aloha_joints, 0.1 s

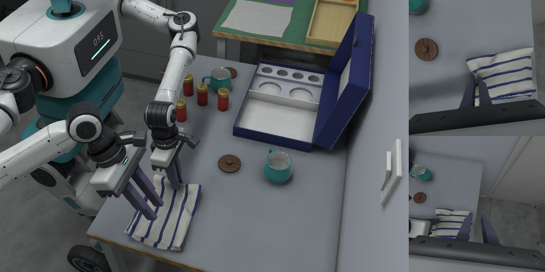R joints 78 80 -58 122 -97 89 41, 451 -360 220, 42 1 -91, 0 -100 -1, 26. L joints 90 -15 -102 70 -91 77 87, 414 -158 42, 10 -3 -99, 0 -100 3, 10. Torso joints 317. Base. Camera 717 -773 945, -23 65 -72, 95 32 -1
[1.575, -0.269, -1.786, 1.227, -1.596, 1.336, 1.516, 0.08, 1.368, 1.389, -1.015, 2.134, -1.696, 1.562, 0.713, 0.20, 0.317, 0.000, 0.000, 0.000]

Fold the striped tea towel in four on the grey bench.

[1.560, -0.243, -1.791, 1.256, -1.613, 1.300, 1.516, 0.04, 1.368, 1.388, -1.016, 2.134, -1.697, 1.563, 0.714, 0.20, 0.317, 0.000, 0.000, 0.000]
